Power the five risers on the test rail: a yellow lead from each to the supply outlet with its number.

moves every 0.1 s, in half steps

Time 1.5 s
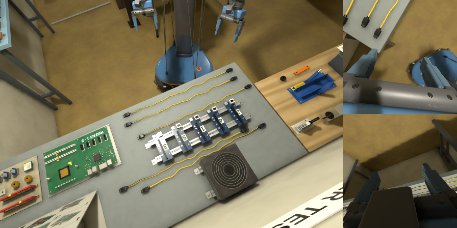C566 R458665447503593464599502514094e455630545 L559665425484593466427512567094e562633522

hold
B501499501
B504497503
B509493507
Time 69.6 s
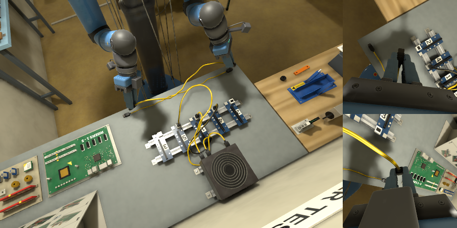C566 R456649322496585447456451425014e413635408 L553649366545589488472501404015e518636445

R576532444488530446500 L465504378502534502500
R570548451490530445500 L463502377500536502500
R561560458492530445500 L463502379498536502500
R550566465494528447500 L464510382496536500500
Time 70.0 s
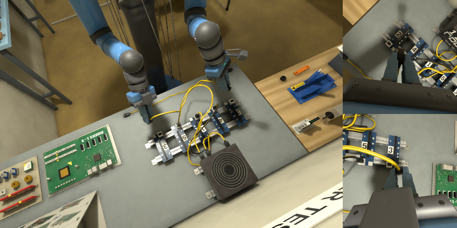C566 R471660311516579440423472442014e414635407 L545650339539589477447501415015e519634426

R541566472495524451500 L466520386496536500500
R528560483496520457500 L465536392496534500500
R515552492498516466500 L467550396494534499500
R504538498499512476500 L466558400494534499500
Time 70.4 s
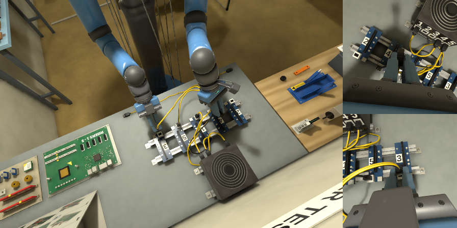C566 R476673307529570435411496455014e413635410 L537659315532588465427500432015e518631414

R500524502499508486500 L466560402494534497500
R500512502501502494500 L469560410494532497500
L476560423494528497500
L486556442494524497500
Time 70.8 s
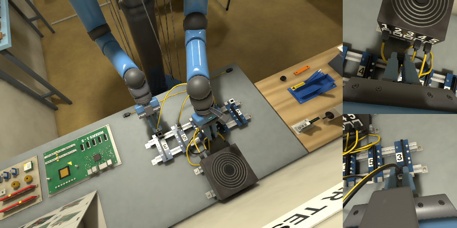C566 R476675307531569435410500457014e412635411 L531672297526586456413501451015e517626403

L494548465494518497500
L500536484496510500500
L503522494498506500500
L502510498
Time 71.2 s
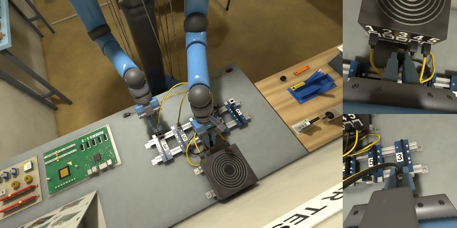C566 R476675307531569435410500457014e412635411 L531678293523585452409500458015e518625401

hold
hold
hold
hold
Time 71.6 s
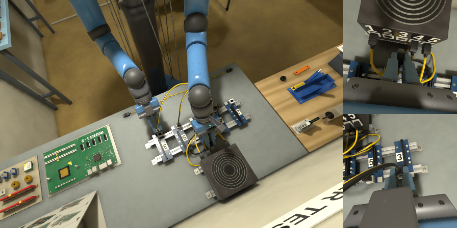C566 R476675307531569435410500457014e412635411 L531678293523585452409500458015e518625401

hold
hold
hold
R500506500 L505500494
